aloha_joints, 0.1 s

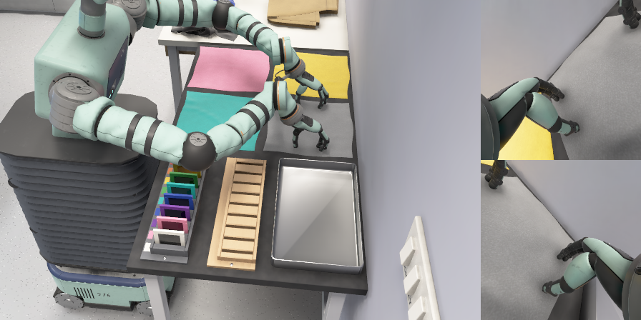R joints 89 34 -65 77 70 -86 89, 676 -47 13, 1 0 -100, 100 1 1, 54, tips 12 5 105, 17 68 105, 4 75 105. L joints 81 47 -59 84 70 -83 81, 679 143 13, 1 0 -100, -100 0 -1, 54, tips 13 -6 105, 18 -70 106, 4 -75 105. Torso joints 137. Base. Camera 597 -1111 973, -8 71 -70, 99 10 0
[1.419, 0.812, -1.028, 1.467, 1.230, -1.453, 1.412, 0.67, 0.013, -0.006, 0.105, 0.018, -0.070, 0.106, 0.004, -0.075, 0.105, 1.550, 0.596, -1.142, 1.342, 1.218, -1.497, 1.561, 0.67, 0.012, 0.005, 0.105, 0.017, 0.068, 0.105, 0.004, 0.075, 0.105, 0.137, 0.000, 0.000, 0.000]

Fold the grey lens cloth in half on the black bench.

[1.418, 0.810, -1.029, 1.462, 1.236, -1.452, 1.408, 0.47, 0.013, -0.010, 0.105, 0.018, -0.066, 0.106, 0.003, -0.075, 0.105, 1.547, 0.593, -1.143, 1.335, 1.219, -1.494, 1.558, 0.64, 0.012, 0.004, 0.105, 0.017, 0.062, 0.105, 0.003, 0.074, 0.105, 0.137, 0.000, 0.000, 0.000]
